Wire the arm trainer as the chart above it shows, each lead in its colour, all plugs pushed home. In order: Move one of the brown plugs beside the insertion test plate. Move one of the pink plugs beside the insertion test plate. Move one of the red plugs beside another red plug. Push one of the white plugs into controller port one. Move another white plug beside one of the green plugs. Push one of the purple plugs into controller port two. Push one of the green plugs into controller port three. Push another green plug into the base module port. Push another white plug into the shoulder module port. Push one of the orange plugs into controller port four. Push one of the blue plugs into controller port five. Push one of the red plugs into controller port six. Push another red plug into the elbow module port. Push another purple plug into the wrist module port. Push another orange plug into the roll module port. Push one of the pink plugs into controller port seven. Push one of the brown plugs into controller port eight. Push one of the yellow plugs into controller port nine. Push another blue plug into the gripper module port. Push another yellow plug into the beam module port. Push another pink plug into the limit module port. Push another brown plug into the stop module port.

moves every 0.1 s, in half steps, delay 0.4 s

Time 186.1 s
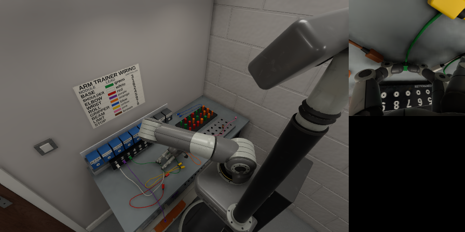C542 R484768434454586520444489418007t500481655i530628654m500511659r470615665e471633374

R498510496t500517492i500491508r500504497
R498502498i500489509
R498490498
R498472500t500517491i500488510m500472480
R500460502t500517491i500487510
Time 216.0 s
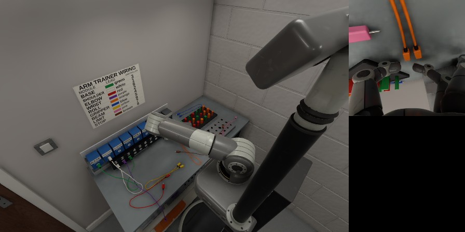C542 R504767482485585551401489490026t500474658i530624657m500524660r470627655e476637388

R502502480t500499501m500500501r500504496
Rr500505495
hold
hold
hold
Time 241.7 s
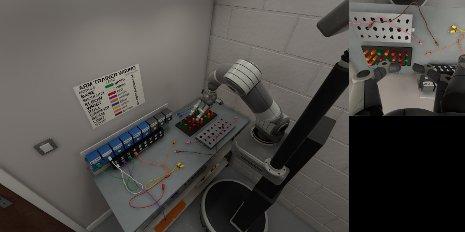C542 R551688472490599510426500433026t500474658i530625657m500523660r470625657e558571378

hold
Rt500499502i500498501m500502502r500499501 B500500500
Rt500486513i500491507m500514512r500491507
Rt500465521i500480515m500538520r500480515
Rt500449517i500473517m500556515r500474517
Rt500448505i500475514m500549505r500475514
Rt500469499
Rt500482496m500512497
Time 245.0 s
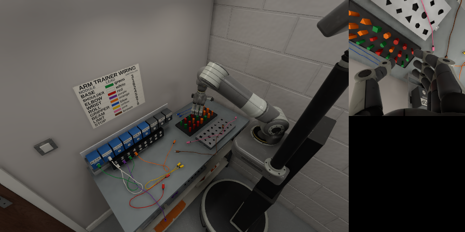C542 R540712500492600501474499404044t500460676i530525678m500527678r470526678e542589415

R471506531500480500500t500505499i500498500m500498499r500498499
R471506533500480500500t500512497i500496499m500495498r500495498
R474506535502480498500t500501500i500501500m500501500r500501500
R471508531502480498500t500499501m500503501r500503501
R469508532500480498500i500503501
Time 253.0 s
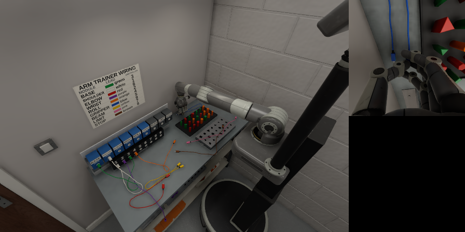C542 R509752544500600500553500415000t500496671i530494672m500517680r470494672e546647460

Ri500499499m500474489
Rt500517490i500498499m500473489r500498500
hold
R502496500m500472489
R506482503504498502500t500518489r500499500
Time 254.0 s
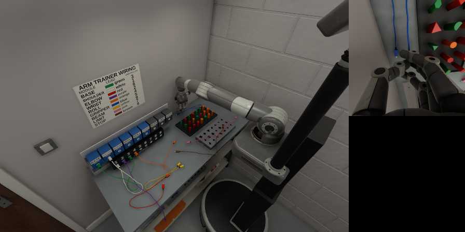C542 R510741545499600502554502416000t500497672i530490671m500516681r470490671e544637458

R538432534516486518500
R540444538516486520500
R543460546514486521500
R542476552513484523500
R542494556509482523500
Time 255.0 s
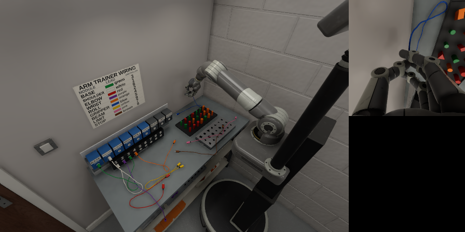C542 R529714565461589523564544437000t500497672i530490671m500516681r470490671e555606459

R542506554501484528500
R542500552503488528500m500471487
R537496544505498528500
R528492535505508528500
R514494519504508518500
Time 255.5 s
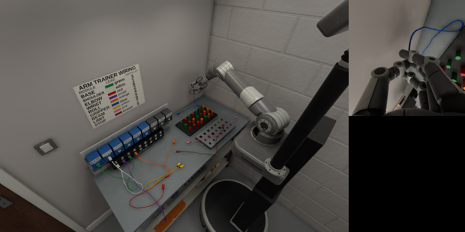C542 R539717580438577515562560449000t500497672i530490671m500517681r470490671e576617479

R505498506
hold
hold
R500488498497502506500
R498472496493504511500
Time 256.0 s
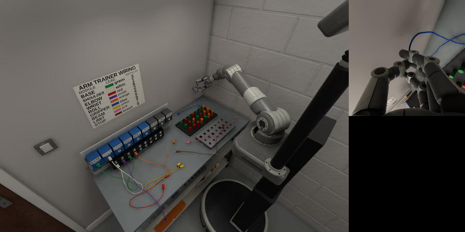C542 R547715589424563518548573451000t500497672i530490671m500516681r470490671e593627489

R495454494490508515500
R491438495488510521500
R491426495489510525500
R493420495489510525500
R496416498490512523500
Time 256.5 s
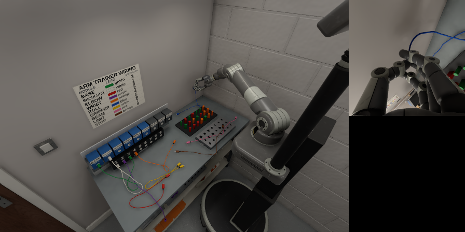C542 R546711589421559518543574448000t500497672i530490671m500516681r470490671e594625489

R498412500494516519500
R502412504497518512500
R507412507497518508500
R513416513490518503500
R518420518484518498500
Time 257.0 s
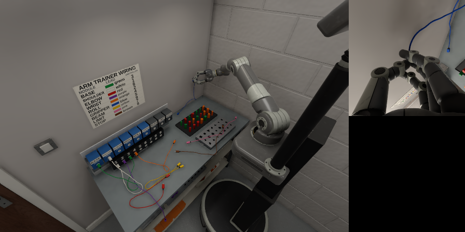C542 R544690588413542523519575437000t500497672i530490671m500516681r470490671e599613487

R520424520479518494500
R518426518477516492500
R520424520479518494500
R522420520483520494500
R520414514487522495500
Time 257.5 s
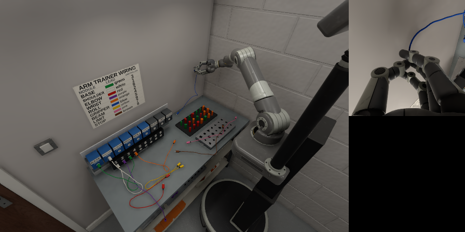C542 R548666592416542535505569428000t500497672i530490671m500516681r470490671e599596479

R515412510491524495500
R511412505495526494500
R506412501495528494500
R506410497495528494500
R503410494495528494500
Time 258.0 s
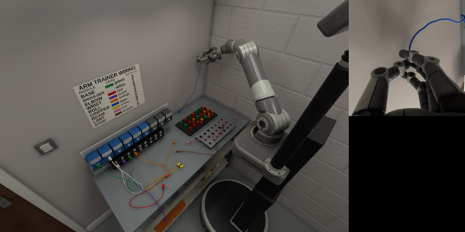C542 R553645597426552542493556418000t500497672i530490671m500516681r470490671e598587472

R499412492495530494500
R497414488495532492500
R494414487497530494500
R494416485497530494500
R494420485495530494500
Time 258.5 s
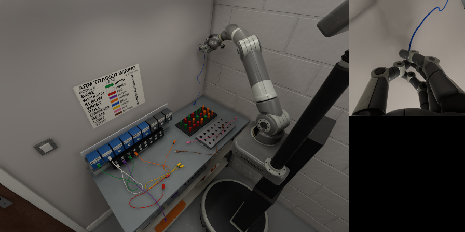C542 R556620597442558557474553419000t500497672i530490671m500516681r470490671e592575460

R492422485495530494500
R490426485495530494500
R490432485495530494500t500518490r500499500
R493448489497524494500
R495466492498516496500
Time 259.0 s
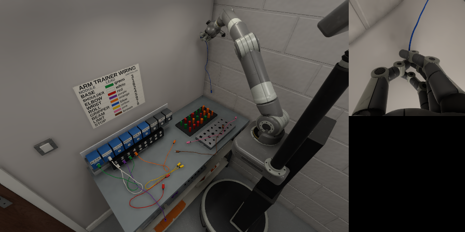C542 R555597593462563568454551428000t500497672i530490671m500516681r470490671e584570449

R498484498
hold
hold
R500500498
Ri500499500m500470486
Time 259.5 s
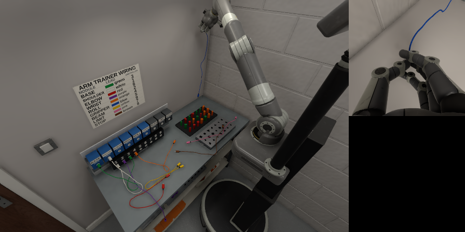C542 R554582590480566572441551437000t500497672i530490671m500516681r470489671e579572448

hold
hold
hold
hold
hold
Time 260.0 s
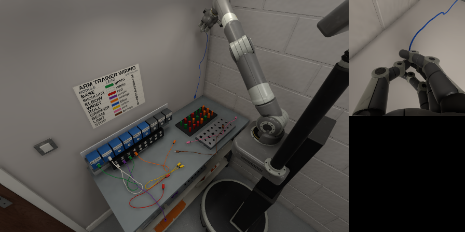C542 R554582590480566572441551437000t500497672i530490671m500516681r470489671e579572448

hold
hold
hold
hold
hold
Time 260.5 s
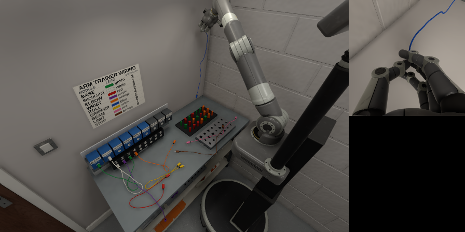C542 R554582590480566572441551437000t500497672i530489671m500516681r470489671e579572448

hold
hold
hold
hold
hold
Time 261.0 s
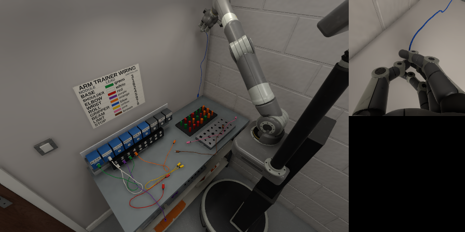C542 R554582590480566572441551437000t500497672i530489671m500516681r470489671e579572448

hold
hold
hold
hold
hold
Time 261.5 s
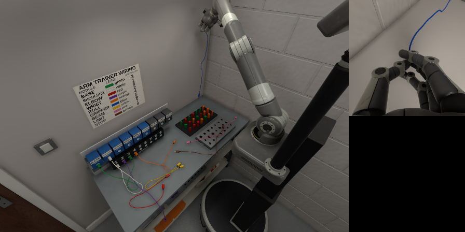C542 R554582590480566572441551437000t500497672i530489671m500516681r470489671e579572448

hold
hold
hold
hold
hold
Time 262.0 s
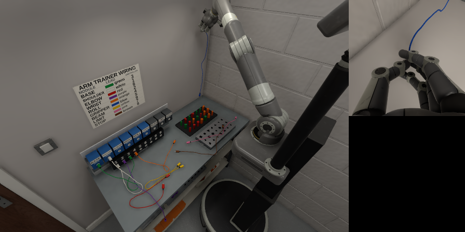C542 R554582590480566572441551437000t500497672i530489671m500516681r470489671e579572448

hold
hold
hold
hold
hold
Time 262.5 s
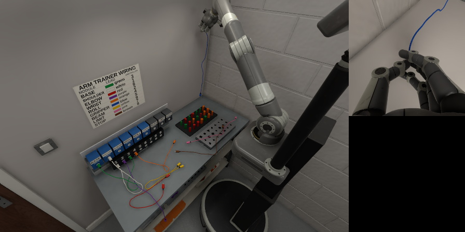C542 R554582590480566572441551437000t500497672i530489671m500516681r470489671e579572448

hold
hold
hold
hold
hold
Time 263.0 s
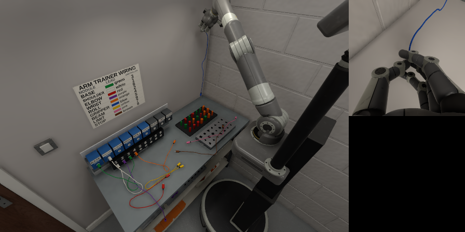C542 R554582590480566572441551437000t500497672i530489671m500516681r470489671e579572448

hold
hold
hold
hold
hold
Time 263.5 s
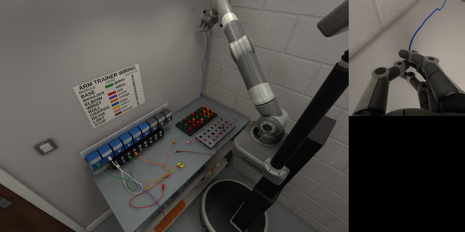C542 R554582590480566572441551437000t500497672i530489671m500516681r470489671e579572448

hold
hold
hold
hold
hold
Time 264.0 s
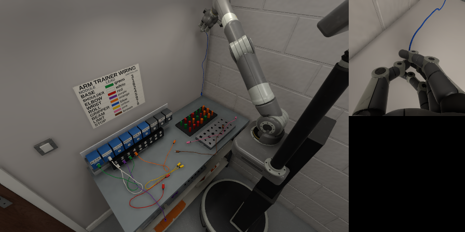C542 R554582590480566572441551437000t500497672i530489671m500516681r470489671e579572448

hold
hold
hold
hold
hold
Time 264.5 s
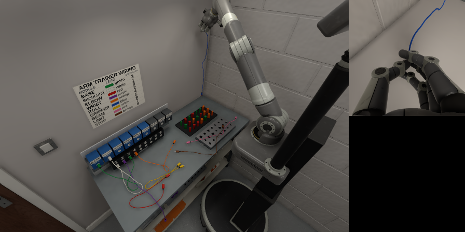C542 R554582590480566572441551437000t500497672i530489671m500516681r470489671e579572448

hold
hold
hold
hold
hold
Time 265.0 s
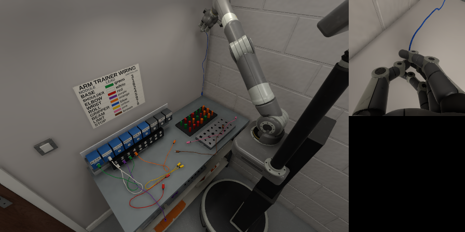C542 R554582590480566572441551437000t500497672i530489671m500516681r470489671e579572448

R502500498
R504500496
R507498493498502500500
R511498491496502500500
R513500487496500500500
R516502482494500501500
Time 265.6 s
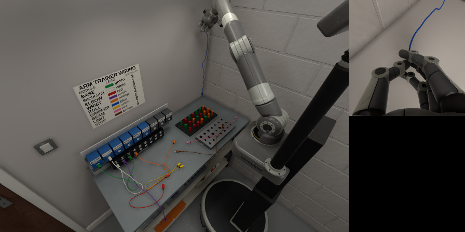C542 R554583590480566572441551437000t500497672i530489671m500516681r470489671e579572448

R520498478492502501500
R523498475492502503500
R525500469490500503500
R526500463488500501500
R527498455488502501500
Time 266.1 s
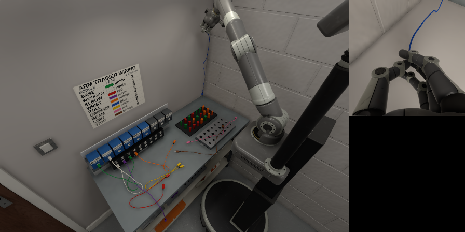C542 R557583587480568570441549436000t500497672i530489671m500516681r470489671e580570446

R525500449488502501500
R524500441486502502500
R523500435484502502500
R522500427482500502500
R518498422480500502500
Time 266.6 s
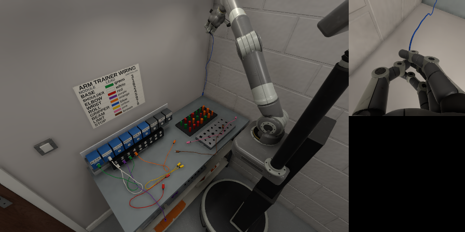C542 R564583577479574564439541433000t500497672i530489671m500516681r470489671e583565440

R513498416480500502500
R509500415482500502500
R506500409482500502500
R502498405480500502500
R498498406482500502500
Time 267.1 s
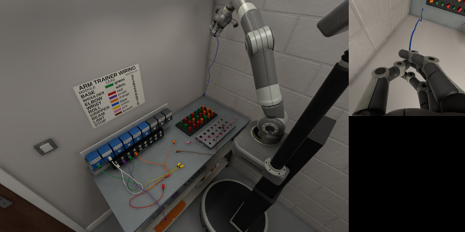C542 R569583558478581554437530428000t500497672i530489671m500516681r470489671e588557427

R494500410484500500500
R490502413484498500500
R489502415482498500500
R488504413482498502500e602496491
R484506407482498502500e589500490
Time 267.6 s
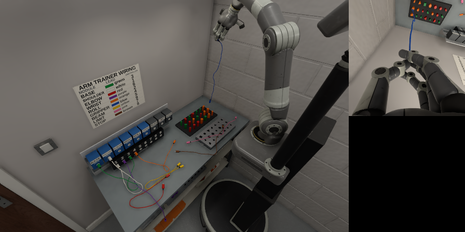C542 R570583534476588541436517425000t500497672i530489671m500516681r470489671e601550411

R481504403482498500500e554502482
R471504405480498500500e526500477
R464508409480498500500e510500477
R464510413480498500500e504500479
R465510417480496502500
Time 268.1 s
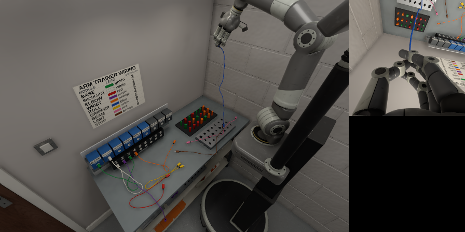C542 R567584509474592528437506422000t500497672i530489671m500516681r470489671e627547405

R459510422480496502500
R454512427480496500500
R450512429480496500500
R448512433482496502500
R449512439482496502500
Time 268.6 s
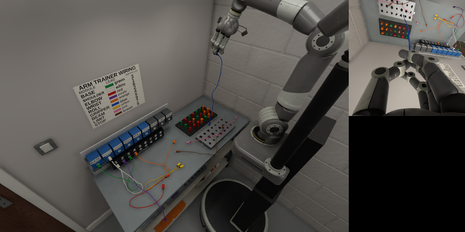C542 R558586484472595512439492421000t500497672i530489671m500516681r470489671e634548400

R447512443482496502500
R446512450484494502500
R451512455486496502500
R459512460486496502500
R464510464488496501500
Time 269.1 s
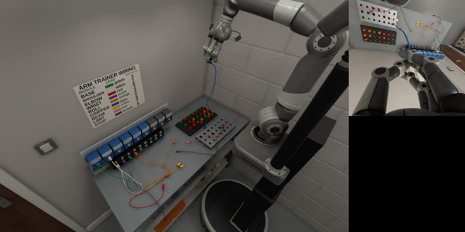C542 R545590465471596495442479422000t500497672i530489671m500516681r470489671e632547400

R466510469490496501500
R469508473492498501500
R475506477492498501500
R480506480494498501500
R484504486494498501500
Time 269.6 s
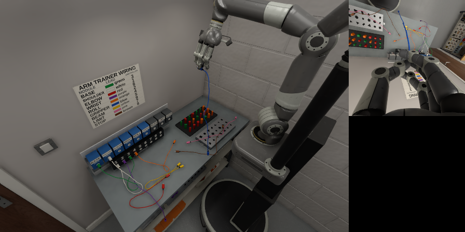C542 R533593453471594482445468423000t500497672i530489671m500516681r470489671e625547401

R489504489
R493502493
R495500494498500500500
hold
hold
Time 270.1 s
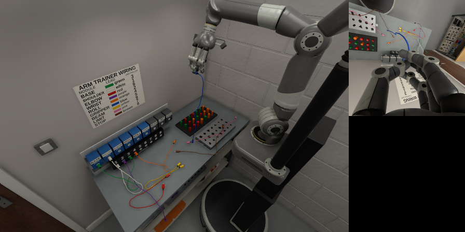C542 R526595447471593476447463424000t500497673i530489671m500516681r470489671e621547401

hold
hold
hold
hold
hold
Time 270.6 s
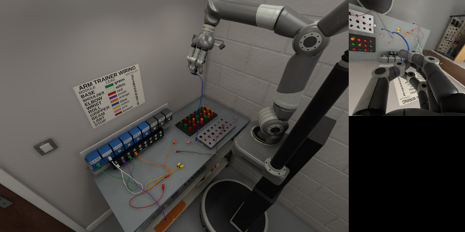C542 R525595445471592474447462424000t500497673i530489671m500516681r470489671e620547402

hold
hold
hold
hold
hold
